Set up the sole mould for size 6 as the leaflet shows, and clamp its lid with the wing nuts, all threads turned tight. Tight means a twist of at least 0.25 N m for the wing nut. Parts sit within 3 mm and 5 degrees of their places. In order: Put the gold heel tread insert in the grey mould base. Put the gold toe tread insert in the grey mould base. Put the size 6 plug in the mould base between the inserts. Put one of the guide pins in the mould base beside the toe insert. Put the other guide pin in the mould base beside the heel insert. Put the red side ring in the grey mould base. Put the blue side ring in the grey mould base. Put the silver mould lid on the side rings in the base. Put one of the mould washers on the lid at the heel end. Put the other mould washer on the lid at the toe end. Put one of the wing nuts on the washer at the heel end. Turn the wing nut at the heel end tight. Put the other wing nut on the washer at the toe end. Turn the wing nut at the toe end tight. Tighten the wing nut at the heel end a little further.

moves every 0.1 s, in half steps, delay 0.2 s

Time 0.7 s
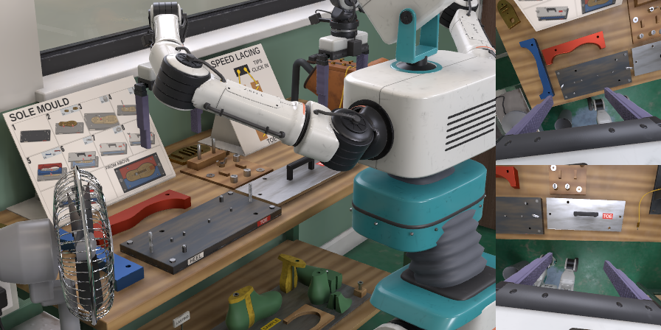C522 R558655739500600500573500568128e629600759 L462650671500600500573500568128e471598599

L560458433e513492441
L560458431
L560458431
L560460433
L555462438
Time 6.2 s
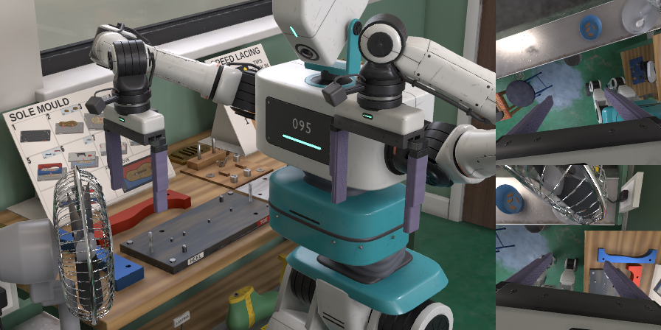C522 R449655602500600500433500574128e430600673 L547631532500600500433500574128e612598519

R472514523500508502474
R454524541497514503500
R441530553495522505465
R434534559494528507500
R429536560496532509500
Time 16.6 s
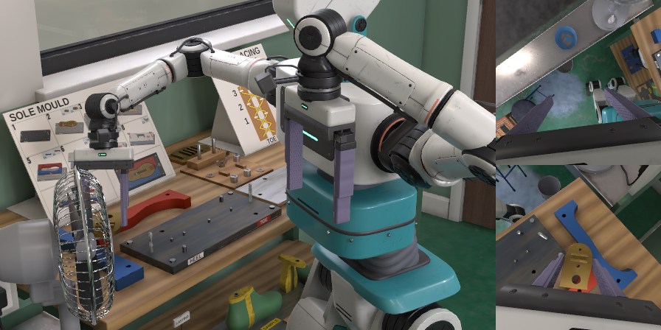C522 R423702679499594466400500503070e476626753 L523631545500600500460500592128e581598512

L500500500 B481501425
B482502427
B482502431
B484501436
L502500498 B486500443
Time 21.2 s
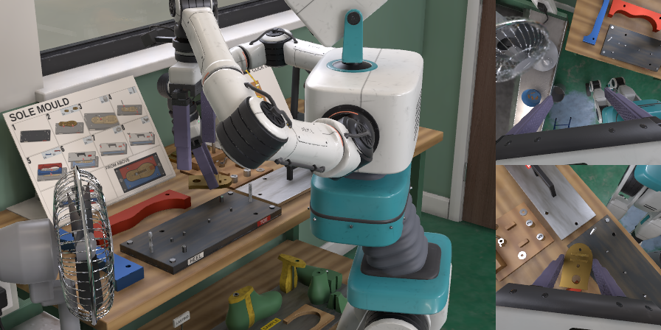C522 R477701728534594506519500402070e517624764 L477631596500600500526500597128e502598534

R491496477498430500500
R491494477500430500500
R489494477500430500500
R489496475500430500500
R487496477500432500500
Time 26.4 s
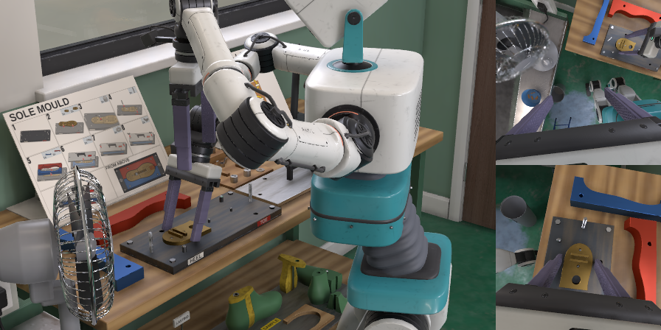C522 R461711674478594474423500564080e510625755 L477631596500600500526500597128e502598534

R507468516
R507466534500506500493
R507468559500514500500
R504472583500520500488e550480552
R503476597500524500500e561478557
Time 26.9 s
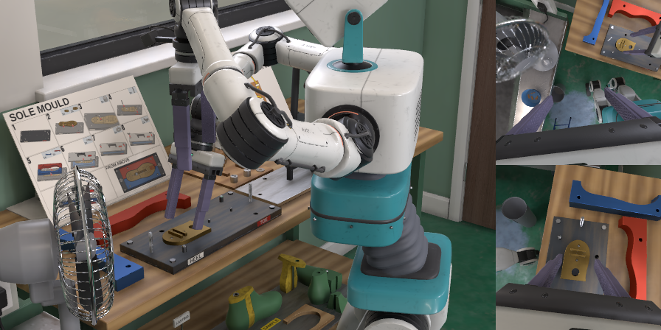C522 R462702683477594476427500569080e516620762 L477631596500600500526500597128e502598534

R503480605500528500500
R503482607500532498500
R501484607500534498500
R502486605500534500500
R502486603502536500500
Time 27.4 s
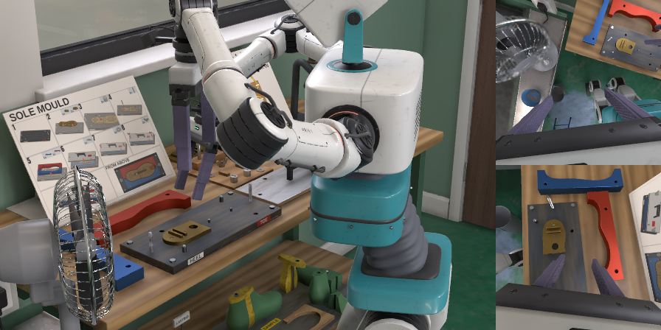C522 R463697712471594482449500586068e534617776 L477631596500600500526500597128e502598534

R503486599502538498500e550496523
R501488597500536500500e547496519
R499490596500536500500e544498516
R501490597502536498500
R502488595502536500500
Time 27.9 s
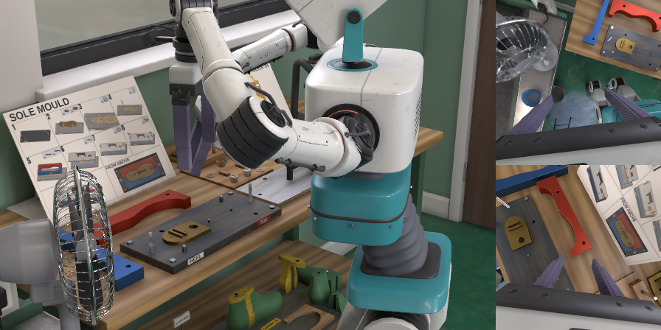C522 R463693737467594492479501598068e549617783 L477631596500600500526500597128e502598534

R502492595500538500500
R501494597500536500500
R501496598502536500500
R501498598502536500500
R500500600500536500500e510500502
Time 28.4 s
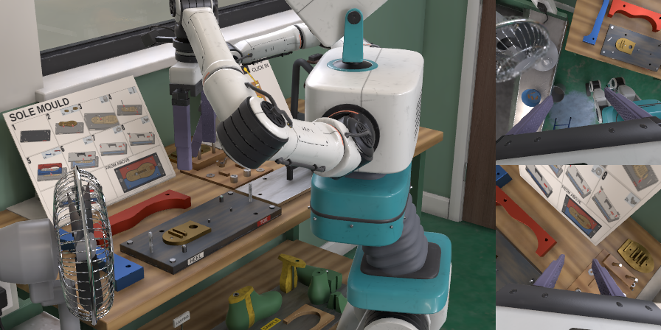C522 R464691764466594504514501599068e558619786 L477631596500600500526500597128e502598534

R500504604500536500500e500498500
R498508604502534500500e496500499
R497514600502532500500
R494522591502528500500
R493528578502522500500
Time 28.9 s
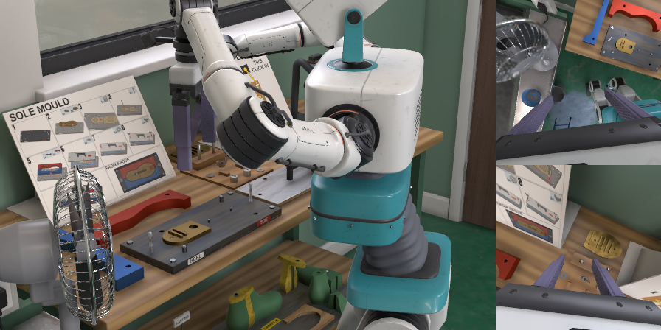C522 R463693795470594516549501587068e558620786 L477631596500600500526500597128e502598534

R489536567502518500500
R488544555502516500500
R487544540502512500500
R489536522502508500500
R494522511500506500500
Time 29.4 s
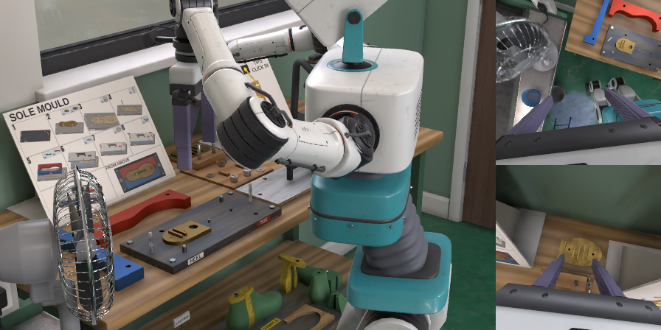C522 R461702812474594521563500578068e550623784 L477631596500600500526500597128e502598534

R497508503
hold
hold
R500500500
R498506502
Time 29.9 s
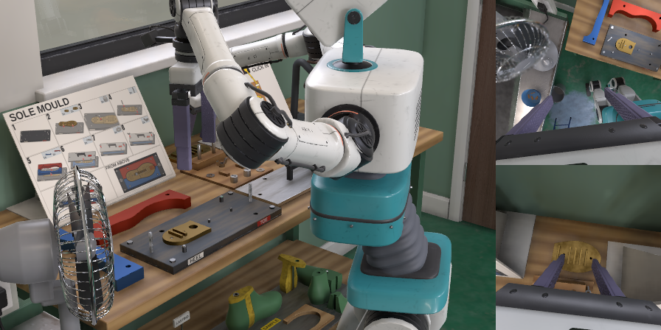C522 R460706814474594522565500576068e548625784 L477631596500600500526500597128e502598534

R493518503
R491526504
R492526507502498500500
R493520505
R495518503
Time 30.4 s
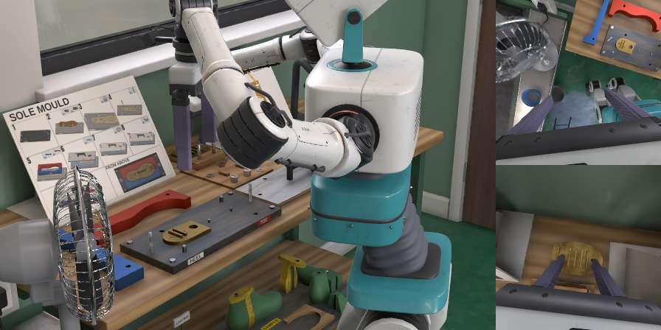C522 R458711815474594522565500576068e546627783 L477631596500600500526500597128e502598534

R495510503
R500504502
hold
R500500500500500500460
R500500500500500500460
R500500500500500500460
hold
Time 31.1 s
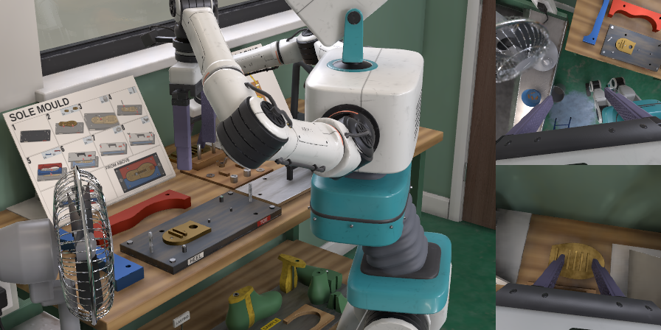C522 R457713816474594523565500576068e544628782 L477631596500600500526500597128e502598534

R500500500500500500460
R500500500500500500490
R500500500500500500490
R500500500500500500490
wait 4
R500488500
R500474500
R499448496
R498426489e513468505
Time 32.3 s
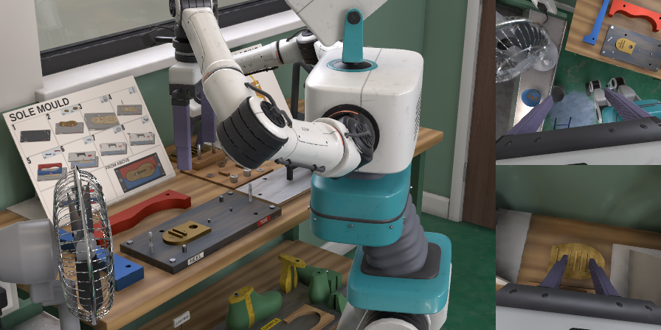C522 R458712816475594522565499576054e545627782 L477631596500600500526500597128e502598534

R502418482e521462505
R506426473
R508436463
R508440455500500502500
R510450445
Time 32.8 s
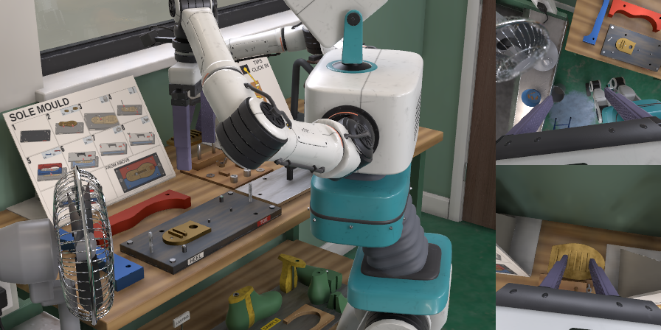C522 R459695810475594523565499576054e550620784 L477631596500600500526500597128e502598534

R512458437
R513468431
R517474424
R519482414
R519488404
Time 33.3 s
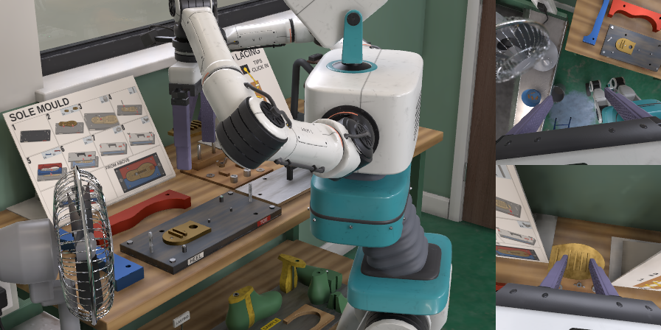C522 R463686792474594523565499576054e555616785 L477631596500600500526500597128e502598534

R520494398e495486497
R521498394500498500500
R523506395
R523512395
R523512395
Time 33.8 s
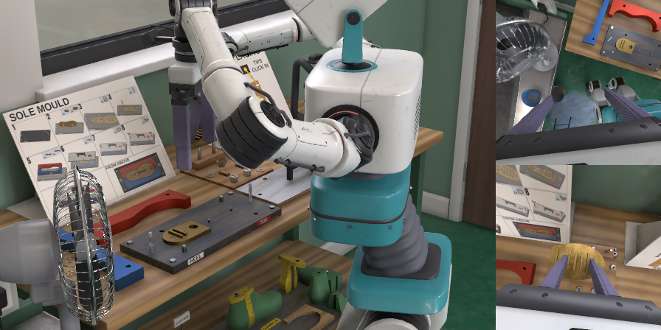C522 R468686764474594523565499576054e552614784 L477631596500600500526500597128e502598534

R523512395
R523516395e447490478
R523518396e439488470
R523518396500498500500e432492463
R523518396e428498455
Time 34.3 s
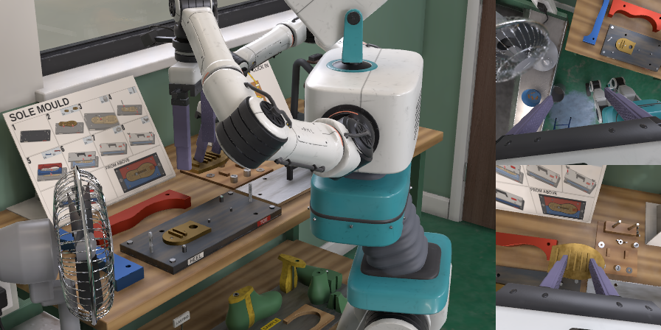C522 R475692735474594523565499576054e537612777 L477631596500600500526500597128e502598534

R523520396e426500447
R522522398498498502500e427506439
R520524410e437512443
R516526428e447514445
R510526455e465514462
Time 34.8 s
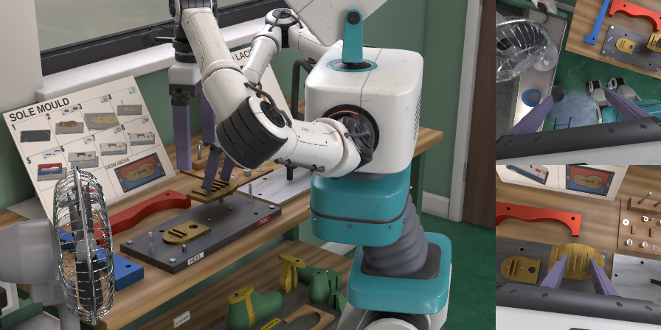C522 R481699707474594523564499577054e517614762 L477631596500600500526500597128e502598534

R507520479
R504508493
R500498498
hold
hold
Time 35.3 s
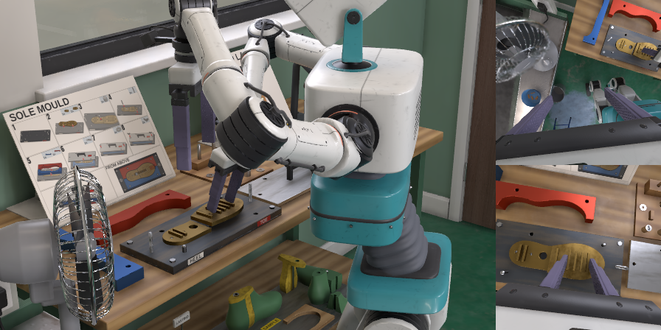C522 R482705701474594522563500577054e511617756 L477631596500600500526500597128e502598534

hold
R502496498502502502500
R500498498
R500502498
R500502498
R502502498
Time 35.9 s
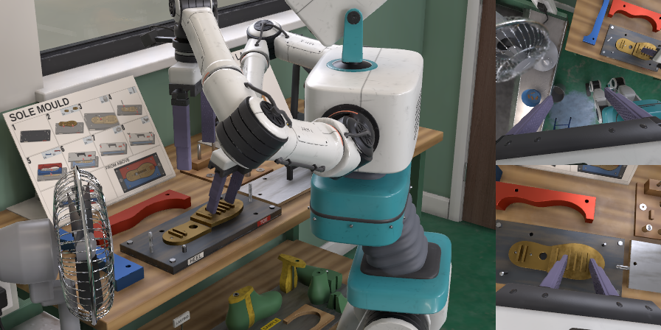C522 R482706701473594523564500577054e511617755 L477631596500600500526500597128e502598534

R502506498
R502510498
R500504500
R500500500
hold
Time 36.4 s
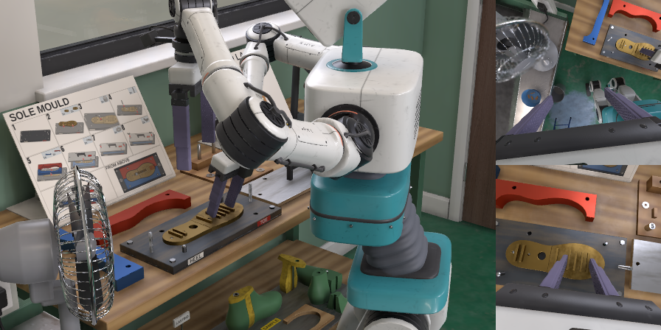C522 R482708701473593523564500577054e511619755 L477631596500600500526500597128e502598534

hold
R500504500500500498510
hold
hold
hold
hold
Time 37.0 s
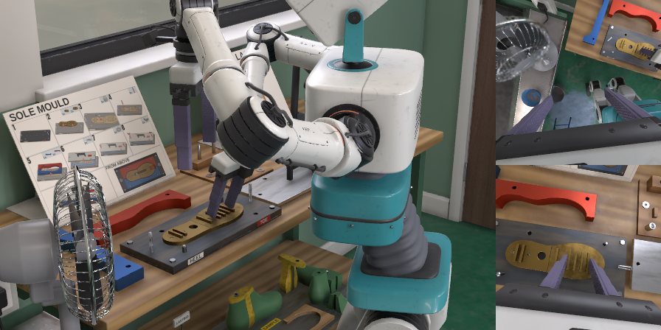C522 R482708701473594523564500577062e511619755 L477631596500600500526500597128e502598534

hold
R502496498
R505486497
R508478502498502500494
R510476512498508498500
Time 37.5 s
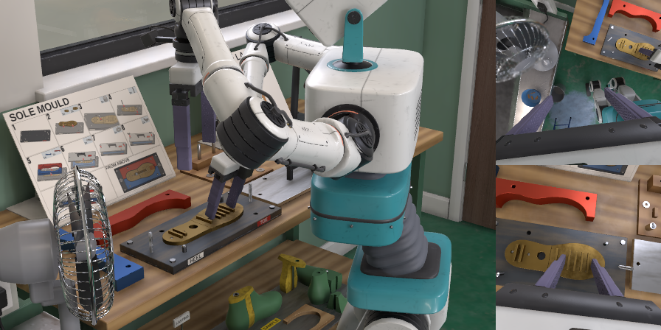C522 R482708701474594523564499577064e510618755 L477631596500600500526500597128e502598534

R511478533498514498479
R509480559497522497500
R511484580495532495474
R512488593495540495500
R513492601493548494500
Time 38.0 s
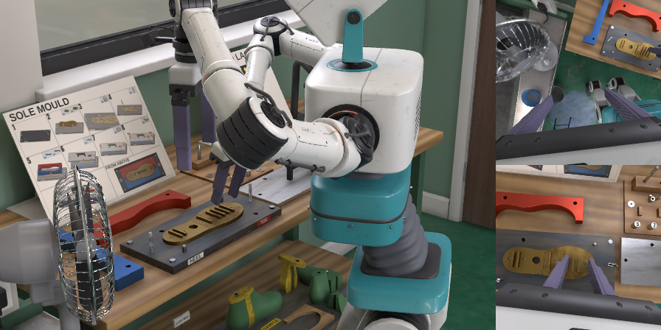C522 R485702710479595524574500567034e520616766 L477631596500600500526500597128e502598534

R513494601491554494500e574502553
R511496599491556496500e576500547
R509496598490558498500
R509498598490562498500
R509498598490562500500
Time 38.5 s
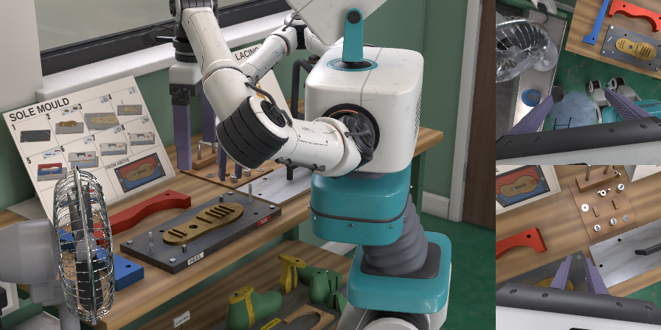C522 R488700741496598521598500518032e541617780 L477631596500600500526500597128e502598534

R507500598489562502500
R507500598489560504500
R506500595489558504500
R505502597491556504500
R503506597493552505500e534502505
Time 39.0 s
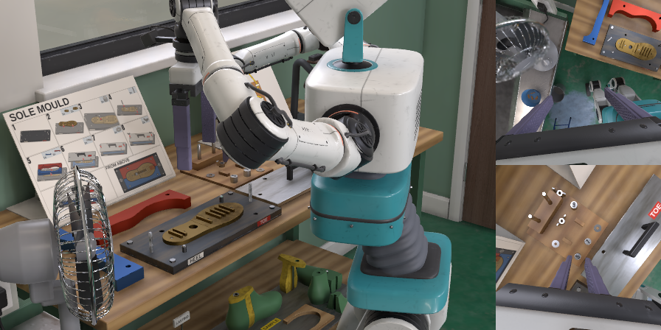C522 R490700766503599510594500465032e559621786 L477631596500600500526500597128e502598534

R503508597494548507500
R503508591497540505500
R504514577497530503500
R502518556499520504500
R501518535500512502500
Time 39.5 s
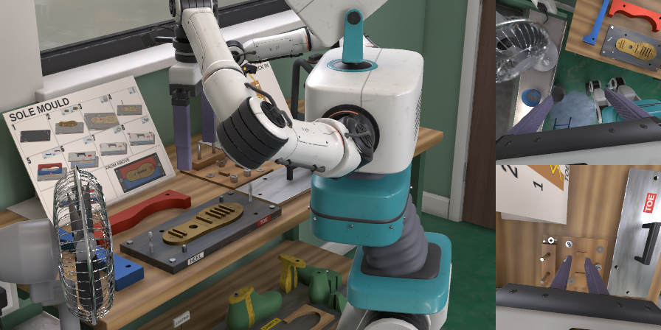C522 R491702793501600500567499425032e565623787 L477631596500600500526500597128e502598534

R500514518502506502500
hold
hold
R500500500500500500500
hold
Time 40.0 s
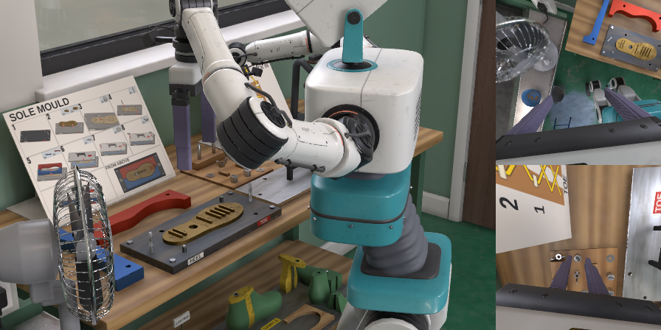C522 R492705798500600500562501421032e565624787 L477631596500600500526500597128e502598534

hold
R498510500
R496522499500502500500
R496526501
R498524500
R500520500
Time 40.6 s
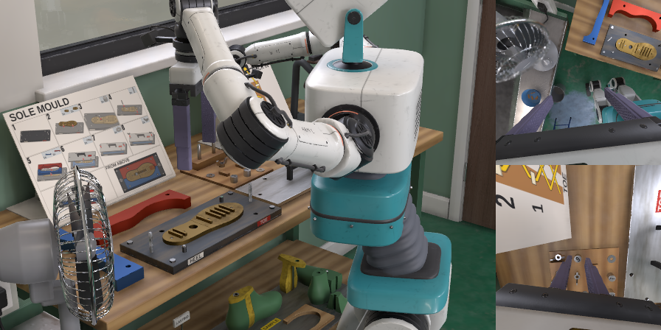C522 R491709798500600500561500421032e564625787 L477631596500600500526500597128e502598534

R500514500
R500508500
hold
hold
R500500500500500500468
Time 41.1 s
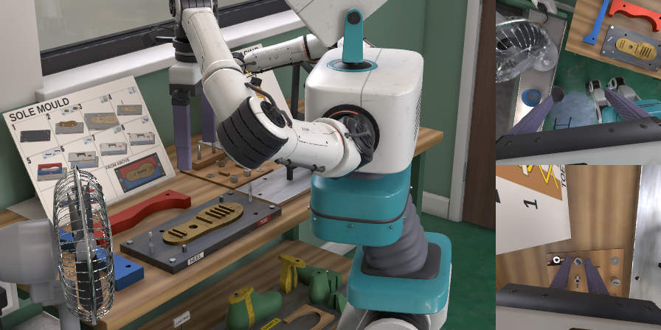C522 R491712798500600500561500421032e563626787 L477631596500600500526500597128e502598534

hold
hold
hold
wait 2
R500486500500502500500
R498474498500504500500
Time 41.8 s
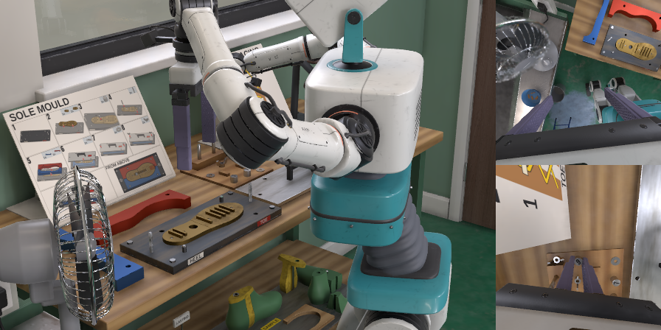C522 R491712798500600500561500421019e563626787 L477631596500600500526500597128e502598534

R497466485500508500500
R494464470500514500500
R490466453500520500500
R486472435498528498500e488484497
R482476416498536498500e482480496
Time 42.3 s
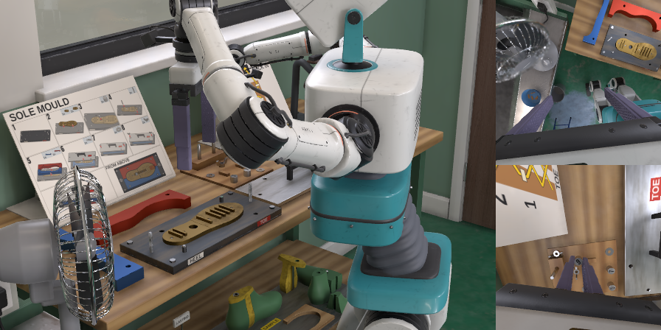C522 R489703790499600501549501413019e564624787 L477631596500600500526500597128e502598534

R480480404500546500500
R480486397500552500500
R478490395498556500500
R478494395498562500500
R478494395498564500500
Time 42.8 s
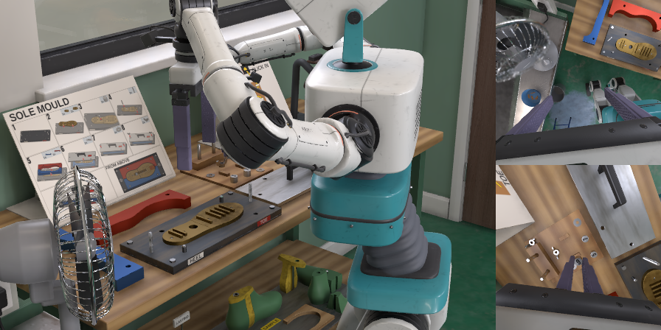C522 R484699765500600501510501400019e555620785 L477631596500600500526500597128e502598534

R478496395498566502500e443484479
R476498394500568502500
R478500395500568500500
R478502395498566500500
R478502395498566500500
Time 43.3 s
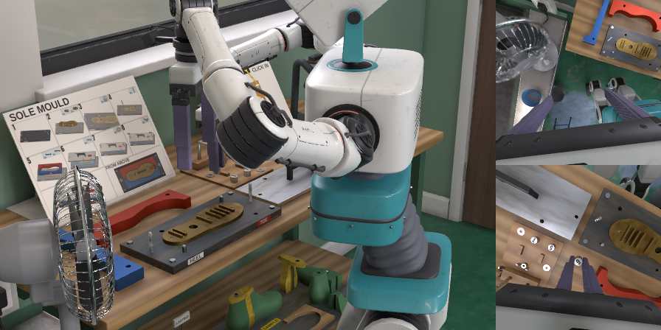C522 R477698733500600501443501418019e538616778 L477631596500600500526500597128e502598534

R478502395500564500500e428486447
R478504395500560500500
R478504395500556502500
R478508397498552502500
R477510399498548502500
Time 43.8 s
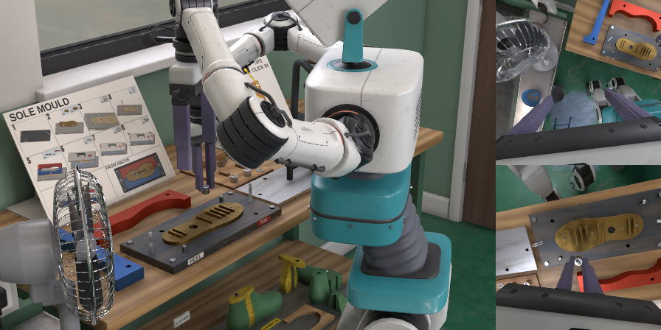C522 R471699703500600501408501462019e518614763 L477631596500600500526500597128e502598534

R479514409500538500500
R484518425500528500500
R490522451498518502500
R495522476498510502500
R497514493
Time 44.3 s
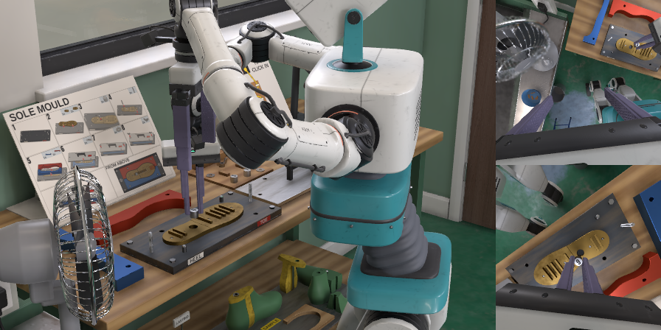C522 R467703684501600500401501489019e505617746 L477631596500600500526500597128e502598534

R498504500
R500500500
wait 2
R502500500
R502502500
R502506500
R502508500
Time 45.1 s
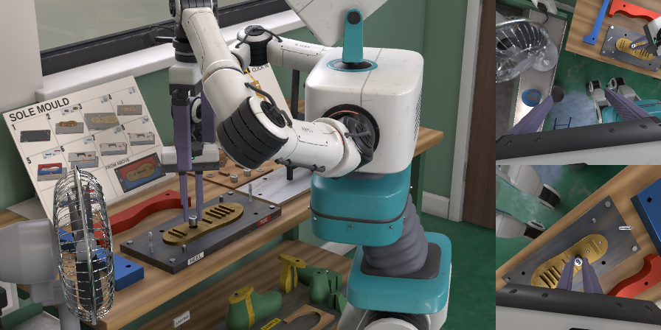C522 R467705683500600500400500490019e504618745 L477631596500600500526500597128e502598534

R500508500
R500508500
R500510500
R500512500
R500510500
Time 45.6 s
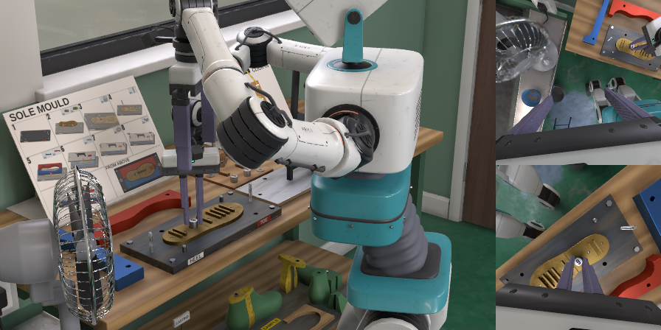C522 R467708683501600500400500490019e504619745 L477631596500600500526500597128e502598534

R500508500
hold
hold
R500502500502500500511
hold
R500502502500500500500
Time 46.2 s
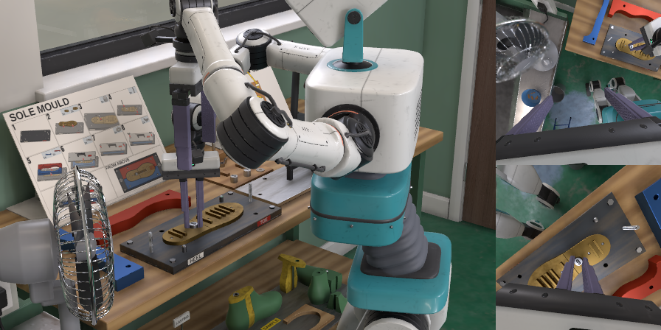C522 R467709683500600500400500490019e504620744 L477631596500600500526500597128e502598534

hold
R500502500
hold
R500498500
R500488500
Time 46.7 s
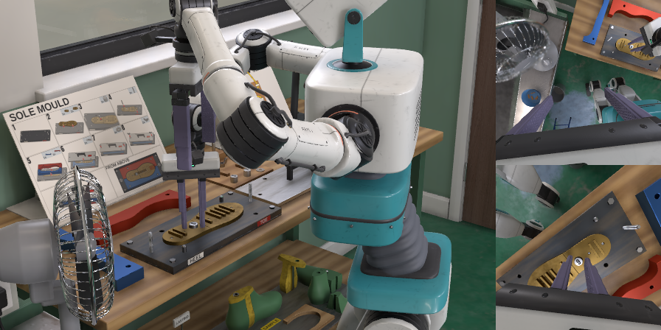C522 R467710683500600500400500490030e504620745 L477631596500600500526500597128e502598534

R500478502
R500474516500504500500e510476512
R502474535500508500497e518480529
R505476562500514500500e530484548
R507478588500522500500
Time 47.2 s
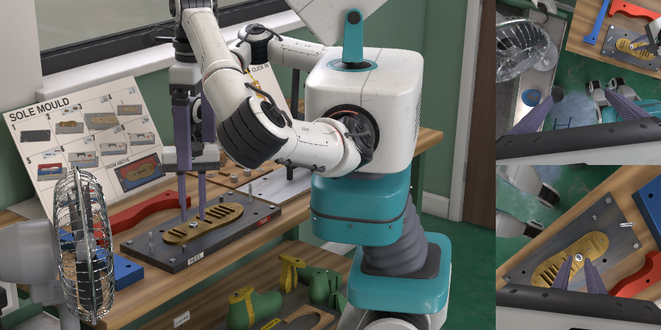C522 R468704689500600500400500495030e506616748 L477631596500600500526500597128e502598534

R509480600500528500500
R508484604500530498500
R506488604500534498500
R508490604500536500500
R509492600502536500500
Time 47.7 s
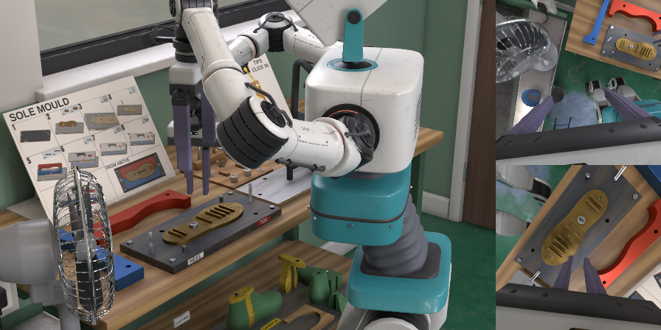C522 R469699714500600499402500520027e521614766 L477631596500600500526500597128e502598534

R507492598502536498500
R506492595502536498500e548496531
R506494593500536500500e545496526
R506494593500538500500
R506494593502538500500
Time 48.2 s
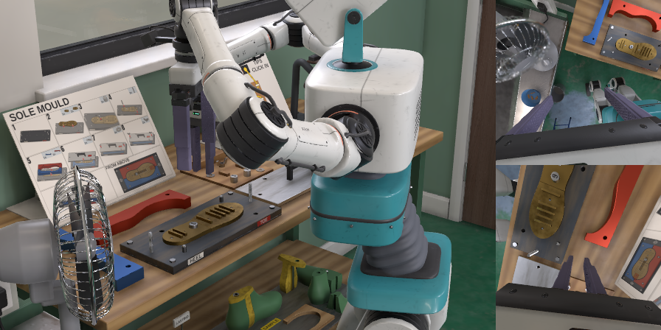C522 R471697741500600499415500553027e536614777 L477631596500600500526500597128e502598534

R508494596502536500500
R507494598500536500500
R506494602500536500500
R507494606502536498500
R507492606502534498500
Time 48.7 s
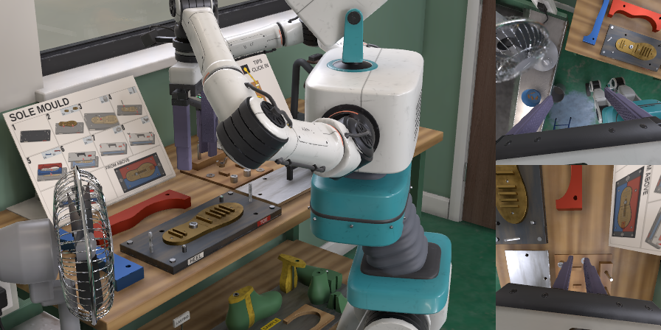C522 R473695769499600499440500580027e547616782 L477631596500600500526500597128e502598534

R508492604502530500500
R506494595502524500500e504498501
R504496583502518500500
R503496560502512500500
R504498538502508500500
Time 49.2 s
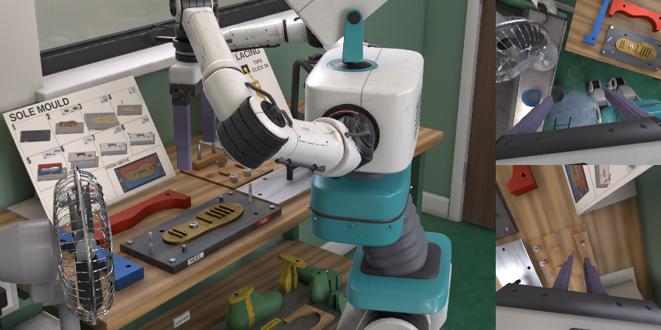C522 R475693796500600500463500593027e549617783 L477631596500600500526500597128e502598534

R500498518
hold
hold
hold
R498516500
